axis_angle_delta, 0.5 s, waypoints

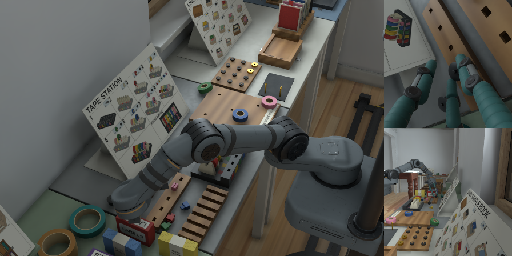R 590 252 54, 35 -61 -71, -93 -13 -35, 36. Base. Camera -16 1084 1232, 33 -67 -67, -90 -44 -1

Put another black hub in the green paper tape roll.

position: 0.4 -3.2 2.8; rotation: 0.24 0.95 0.17 0.7; gripper: 2.7
base: 0.0 0.0 0.0
